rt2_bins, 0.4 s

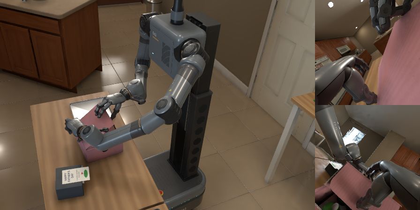R 459 49 171, 63 13 -77, 75 14 64, 75, tips 17 1 124, 28 93 125, 6 93 124, -13 40 67. L 613 29 112, 14 -46 -87, -21 85 -48, 73, tips 16 -2 124, 28 -91 125, 6 -91 125, -13 -40 67. Base. Camera 850 1164 1129, -42 -68 -60, -87 49 5

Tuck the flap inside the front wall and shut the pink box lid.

0 128 129 101 119 173 127 60 128 128 128 128 128 128 128 128 128 128 128 128 128 128 128 128 129 128 60 129 128 128 128 128 128 128 128 128 128 128 128 128 128 128
